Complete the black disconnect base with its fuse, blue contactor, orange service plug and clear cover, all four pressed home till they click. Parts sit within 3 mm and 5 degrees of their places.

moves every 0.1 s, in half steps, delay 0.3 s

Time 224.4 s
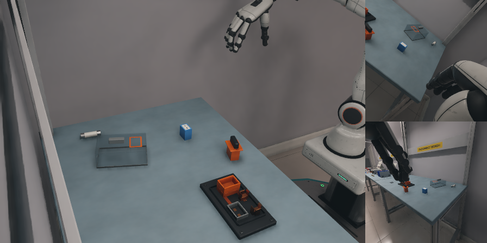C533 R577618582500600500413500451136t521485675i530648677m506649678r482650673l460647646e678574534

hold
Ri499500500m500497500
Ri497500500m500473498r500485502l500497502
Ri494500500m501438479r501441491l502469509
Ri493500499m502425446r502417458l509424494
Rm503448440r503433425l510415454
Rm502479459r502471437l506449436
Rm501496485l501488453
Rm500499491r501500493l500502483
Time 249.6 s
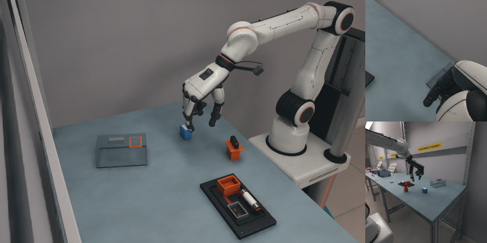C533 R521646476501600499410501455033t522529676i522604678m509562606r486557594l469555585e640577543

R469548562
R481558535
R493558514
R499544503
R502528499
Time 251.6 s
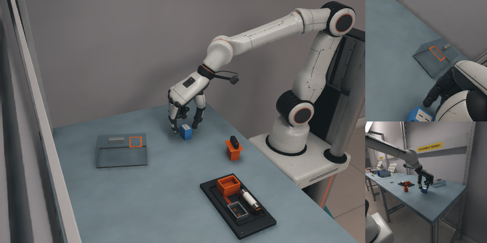C533 R511665497500600500411500455030t522531676i522603678m509562606r486557594l469555585e636575536

Rt499503500i499495500
Rt500503500i500495500
Rt500504500i500495500
Rt500504500i500495500
Rt500504500i500495500
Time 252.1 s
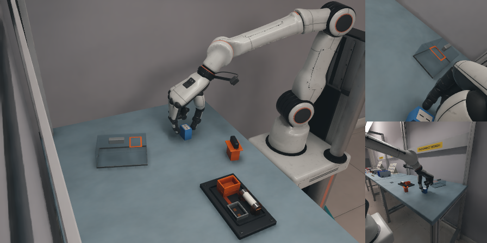C533 R511665496500600500411500455021t521536676i521597678m509562606r486557594l469555585e636575536

Rt500504500i501494500
Rt500499500i501494500
Rt500501500i500498500
Rt501507498i501493497m500500498r500500498l501500498
Rt501515496i501488496m500499495r500500496l501501496
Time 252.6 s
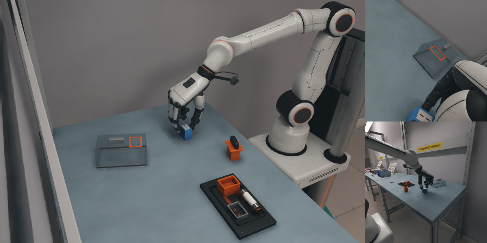C533 R511665496500600500411500455012t521542677i522589678m509562606r486557594l469555585e636575536

Rt501519495i502484495r500500496
R501496502m500500495r500500496l501501496
R501492502i503484495m500500495r500500496l501501497
R500484500r500500496l501501497
R500472500t502517496m500500496r500501496l500501497
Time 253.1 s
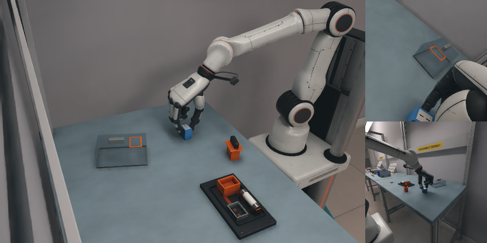C533 R511665496500600500411500455010t521543676i522587678m509561602r486557590l470556581e636575536

R501464502m500500496r500501496l500501497
R501460502
R500464500t502517495m500500496r499501496l500501497
R500478500
Rm500501497r499502497l500501498
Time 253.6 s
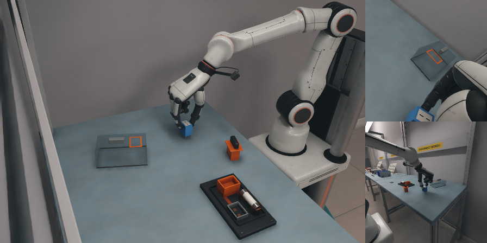C533 R511660497500600500411500455009t521543676i523587678m510562595r486558584l470558576e638576536

hold
Rm499502498r500502499
R500494500
R503474492
R508454479
R519448450
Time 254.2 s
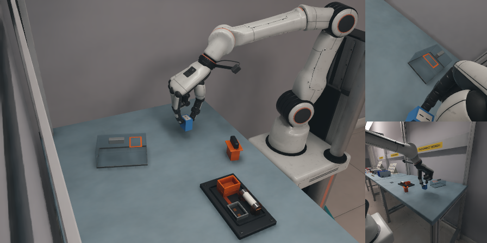C533 R511655497500600500411500455010t521544676i523587678m509563590r486560580l469559573e639576536

R530454421
R536468408500502500500
R537480400
R539490400
R539494400499500498500
